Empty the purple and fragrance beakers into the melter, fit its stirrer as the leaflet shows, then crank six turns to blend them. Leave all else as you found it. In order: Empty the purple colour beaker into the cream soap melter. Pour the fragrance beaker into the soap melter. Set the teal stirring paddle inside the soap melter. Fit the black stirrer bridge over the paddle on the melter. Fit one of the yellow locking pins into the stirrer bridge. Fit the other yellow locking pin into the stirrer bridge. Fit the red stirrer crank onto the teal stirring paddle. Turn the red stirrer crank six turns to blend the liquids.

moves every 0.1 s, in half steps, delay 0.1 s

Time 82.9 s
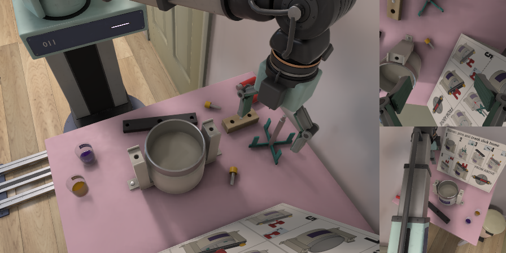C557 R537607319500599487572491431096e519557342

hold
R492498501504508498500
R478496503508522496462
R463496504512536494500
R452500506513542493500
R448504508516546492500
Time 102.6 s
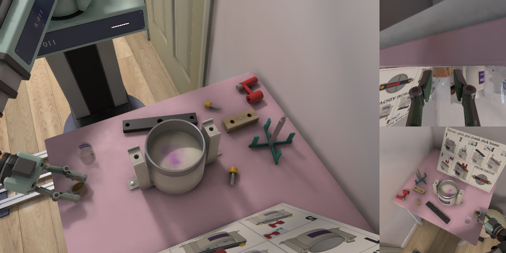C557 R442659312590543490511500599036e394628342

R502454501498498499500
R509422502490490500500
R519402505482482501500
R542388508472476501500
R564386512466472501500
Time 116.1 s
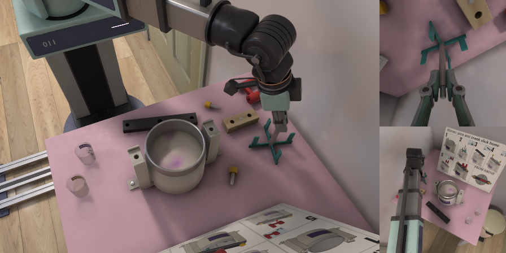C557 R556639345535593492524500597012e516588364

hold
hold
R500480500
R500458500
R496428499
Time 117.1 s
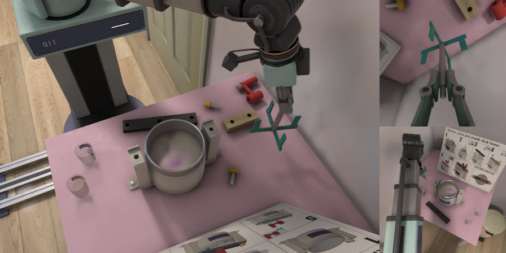C557 R550615343535593492524500597012e512568363

R405420471
R392436469
R384454467
R378468465
R374482462
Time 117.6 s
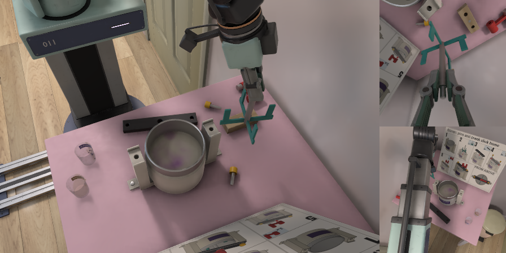C557 R528602337535593492523499597012e492557358

R374494462
R373506464
R379516466
R397526472
R422530477
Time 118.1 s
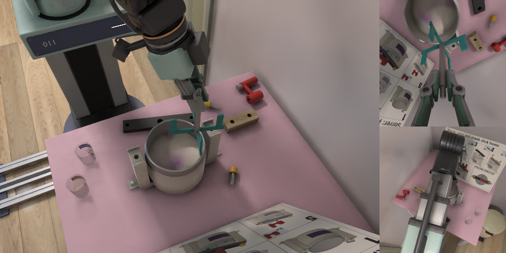C557 R501604329535593492523499597012e470559353

R454524487
hold
R494504498
hold
hold
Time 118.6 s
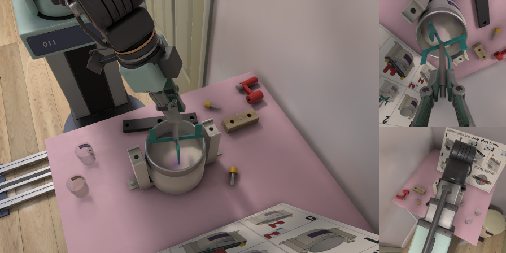C557 R497606328535593492523500597012e465562352

R500514500
R500532500
R499552502
R499564502
R500570500
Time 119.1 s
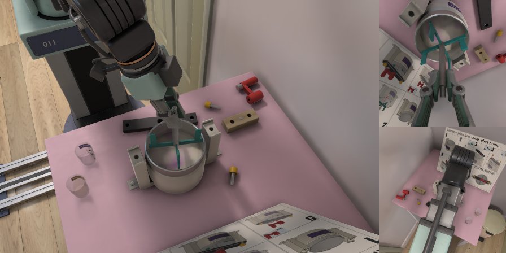C557 R497614328535593492523500597012e465568353

R500572500
R500572500
R499570502
R499560502
R499546502
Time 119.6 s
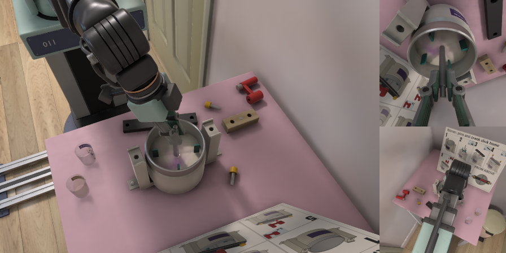C557 R497630328535593492523500597012e464580353

R498528499
R500516500500498500526
hold
R500502500
hold
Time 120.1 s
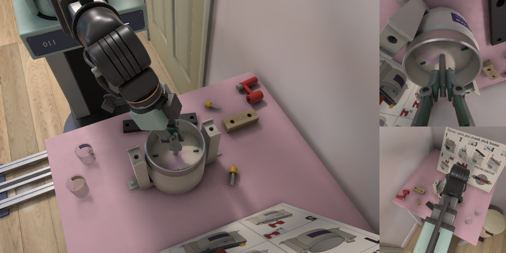C557 R497632328535593492522500597035e464583353

hold
hold
hold
hold
hold
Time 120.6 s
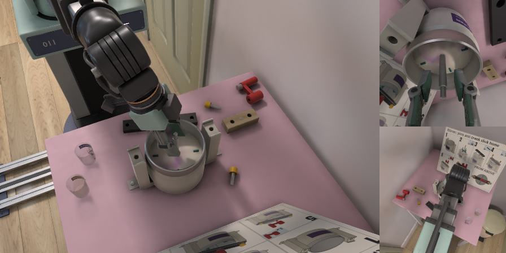C557 R497633328535593492522500597038e464583353

hold
hold
hold
hold
hold
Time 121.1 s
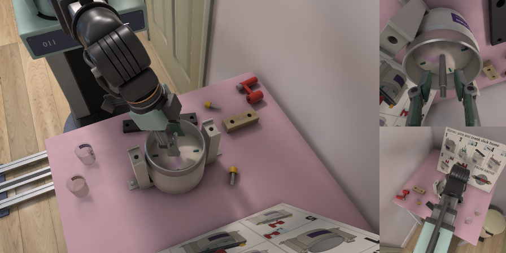C557 R497633328535593492522500597038e464583353

hold
hold
hold
hold
hold
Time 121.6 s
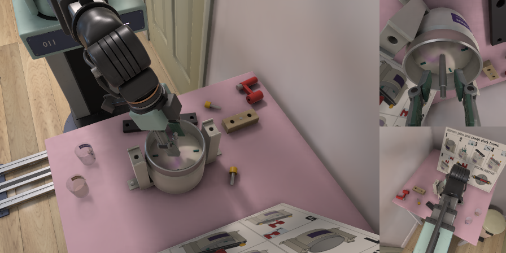C557 R497633328535593492522500597038e464583353

hold
hold
hold
hold
hold
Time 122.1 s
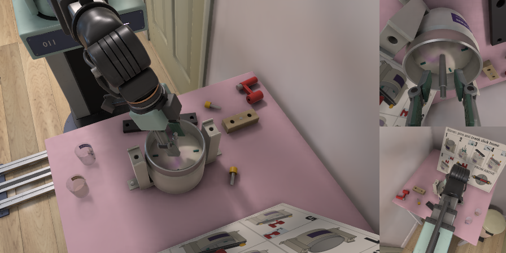C557 R497633328535593492522500597038e464583353

hold
hold
hold
hold
hold
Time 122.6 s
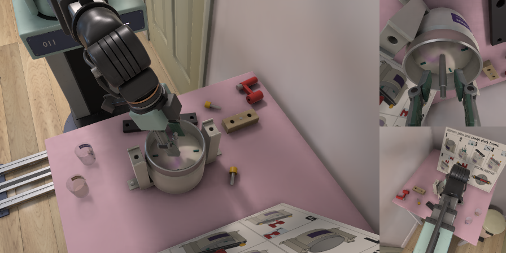C557 R497633328535593492522500597038e464583353

R494478501
R486454504499500502500
R479434511499498504500
R473432525499496512517
R470450548498490522500
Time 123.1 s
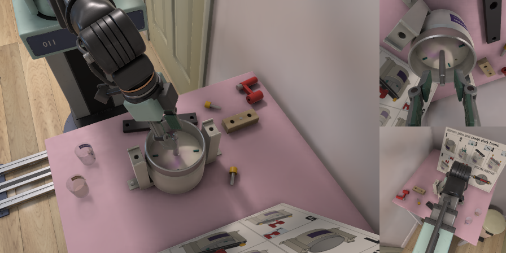C557 R494624329533594492521501598038e463576355

R469476572495486532500
R469506588496482538500
R474526591498482542500
R479544588499482543500
R486556583499480543500
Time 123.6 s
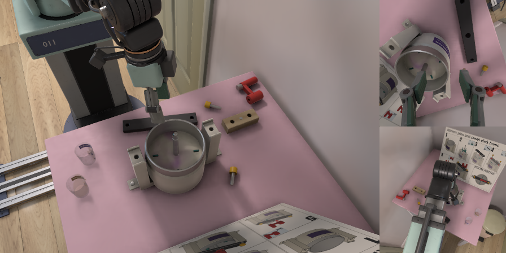C557 R488624346508599492509507599055e468574369

R489566575502480542500
R492574568503480541500
R498582554505480542500
R503588541506482541500
R508584519506482538500
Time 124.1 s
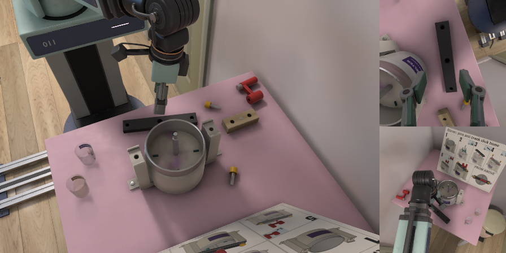C557 R487640360479598494492505600055e480588380

R510574500507486533500
R509548492505490522500
hold
R501508498
hold
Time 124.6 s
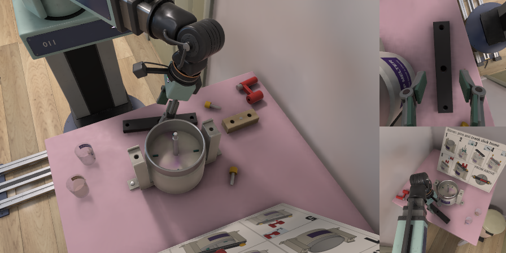C557 R488650359464593495485500599055e489597378

hold
hold
hold
hold
hold
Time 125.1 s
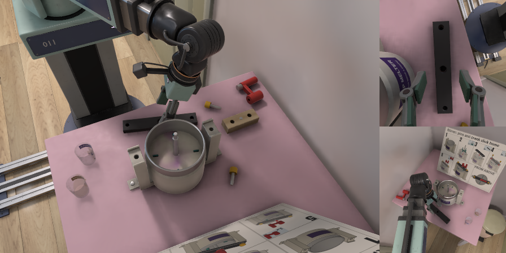C557 R488650360465593495485500599055e489597378

hold
hold
hold
hold
hold
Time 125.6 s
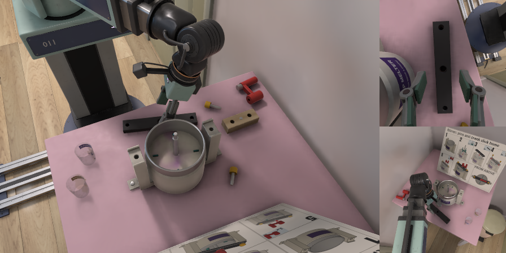C557 R488650360465593495485500599055e489597378

hold
hold
hold
hold
hold
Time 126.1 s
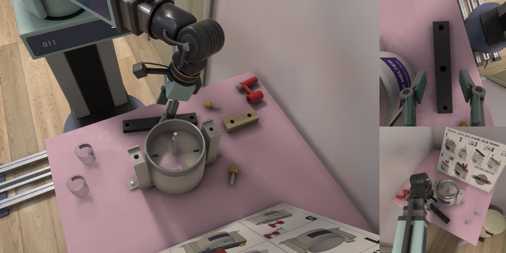C557 R488650360465593495485500599055e489597378

hold
hold
hold
hold
hold
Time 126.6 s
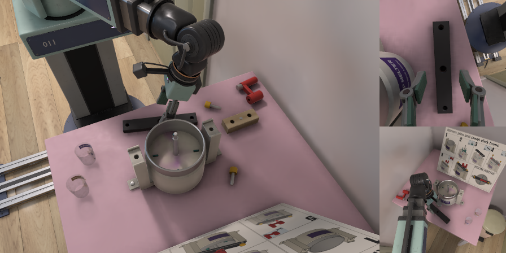C557 R488650360465593495485500599055e489597378

hold
hold
R496516499
R493534499500498500500
R488550499
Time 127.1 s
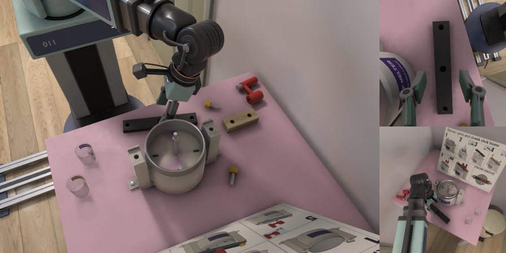C557 R487653359464593495485500599055e488599378

R488552499
R491542498
R494526498
hold
hold
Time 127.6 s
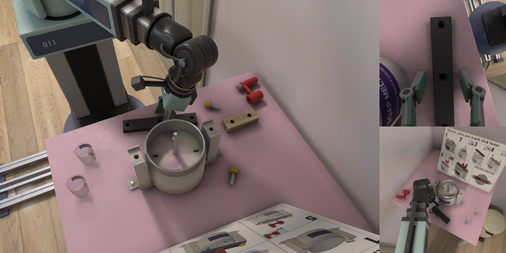C557 R486660359464593495485500599055e487605378

hold
R500500500500500500460
R500500500500500500460
R500500500500500500460
hold
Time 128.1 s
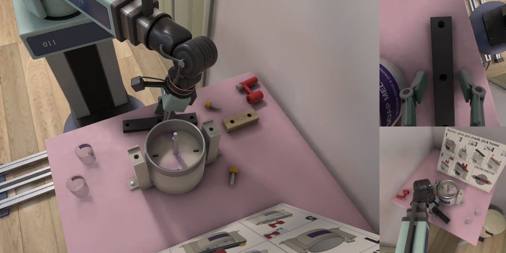C557 R486660359465593495485500599055e487605378

hold
hold
R500500500500500500460
R500500500500500500467
hold
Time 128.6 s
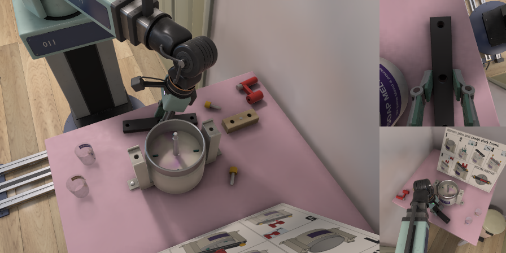C557 R486660359465593495485500599033e487605378

hold
hold
hold
hold
hold
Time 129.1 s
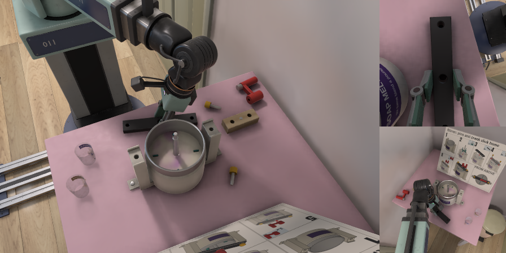C557 R486660359465593495485500599033e487605378

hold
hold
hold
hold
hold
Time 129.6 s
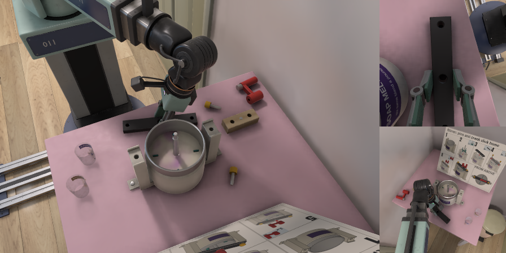C557 R486660359465593495485500599033e487605378

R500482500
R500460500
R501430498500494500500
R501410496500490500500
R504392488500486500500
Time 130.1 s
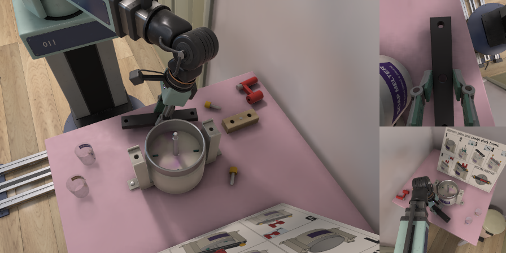C557 R486651359465593494482500598033e487598378

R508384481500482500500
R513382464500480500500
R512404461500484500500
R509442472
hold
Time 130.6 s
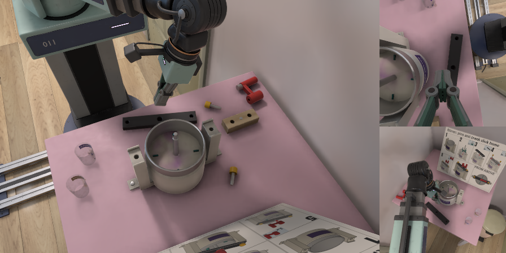C557 R488629353467594490471500596000e488581375

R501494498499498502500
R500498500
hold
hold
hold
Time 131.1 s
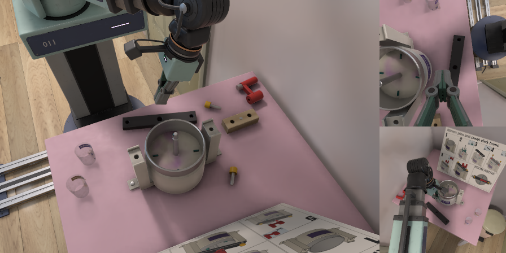C557 R488629353466593489470500595000e489580375

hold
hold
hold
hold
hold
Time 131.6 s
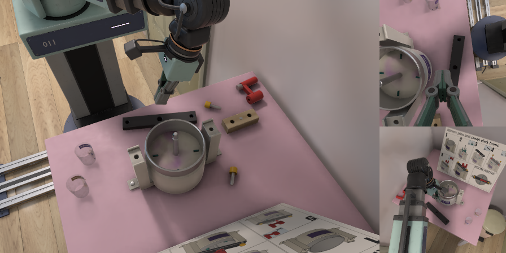C557 R488629353466593489470500595000e489580375

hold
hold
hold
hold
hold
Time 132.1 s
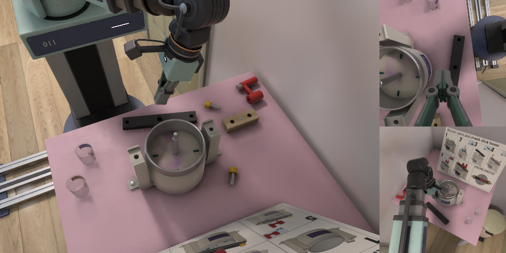C557 R488629353466593489470500595000e489580375

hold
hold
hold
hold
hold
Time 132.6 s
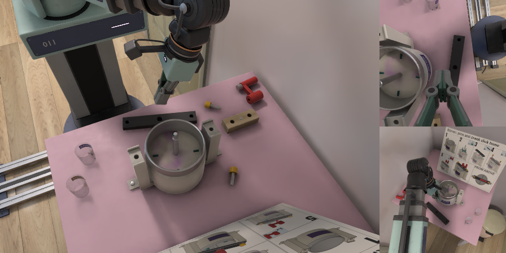C557 R488629353466593489470500595000e489580375

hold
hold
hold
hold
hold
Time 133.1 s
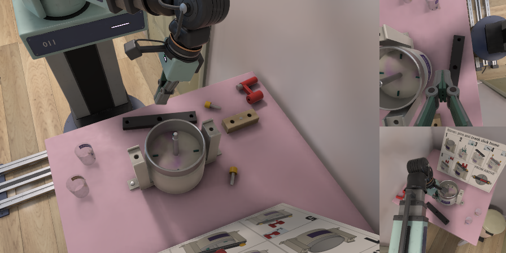C557 R488629353466593489470500595000e489580375

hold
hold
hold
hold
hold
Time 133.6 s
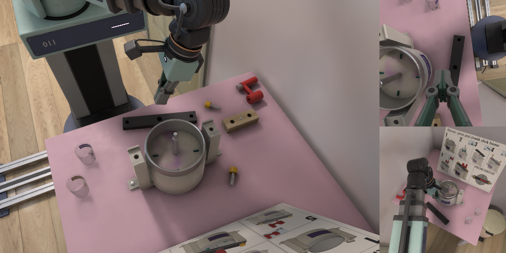C557 R488629353466593489470500595000e489580375

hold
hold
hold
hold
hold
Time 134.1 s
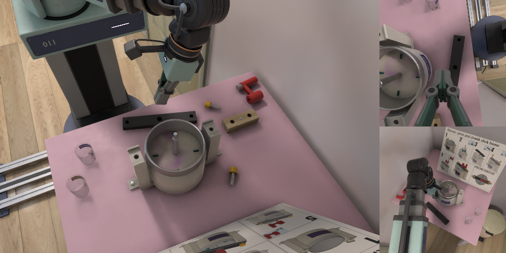C557 R488629353466593489470500595000e489580375

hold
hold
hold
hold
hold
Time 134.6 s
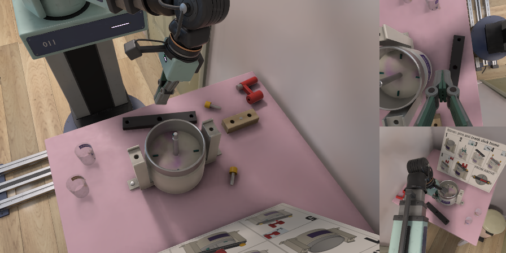C557 R488629353466593489470500595000e489580375

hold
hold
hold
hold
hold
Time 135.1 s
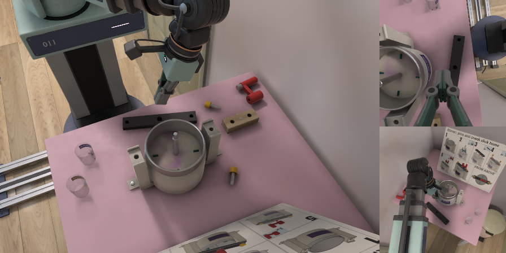C557 R488629353466593489470500595000e489580375

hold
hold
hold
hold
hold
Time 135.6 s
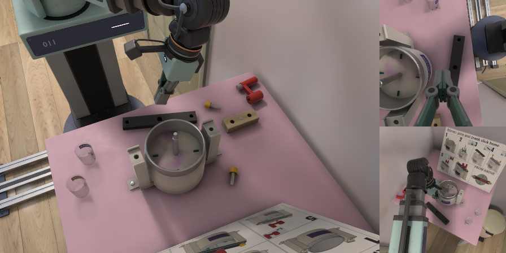C557 R488629353466593489470500595000e489580375

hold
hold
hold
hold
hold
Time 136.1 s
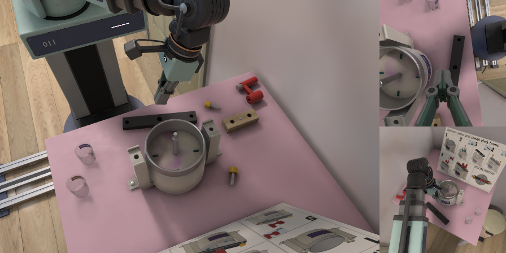C557 R488629353466593489470500595000e489580375

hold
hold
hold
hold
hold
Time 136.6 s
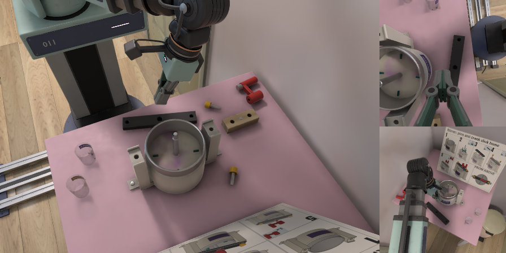C557 R488629353466593489470500595000e489580375

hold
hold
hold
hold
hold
